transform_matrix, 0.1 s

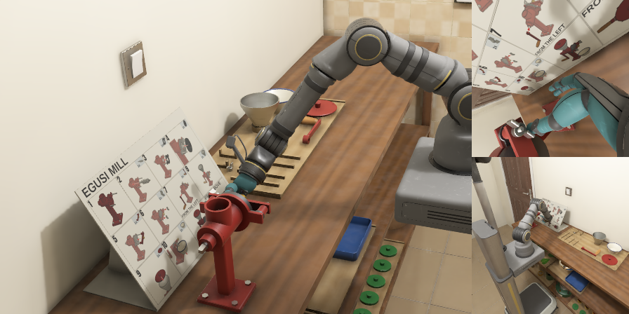R 526 348 124, 1 100 0, 41 0 -91, 70, tips 17 1 106, 18 83 105, 3 84 105. Base. Camera -59 1409 909, 39 -79 -47, -91 -41 -8
matrix: 0.912 0.410 0.011 0.526 -0.011 -0.001 1.000 0.348 0.410 -0.912 0.004 0.124; gripper: 0.070; thumb: 0.017 0.001 0.106; index: 0.018 0.083 0.105; middle: 0.003 0.084 0.105
base: 0.000 0.000 0.000

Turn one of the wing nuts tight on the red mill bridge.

matrix: 0.911 0.413 0.007 0.523 -0.008 0.001 1.000 0.349 0.413 -0.911 0.004 0.139; gripper: 0.073; thumb: 0.009 -0.003 0.105; middle: 0.004 0.084 0.105
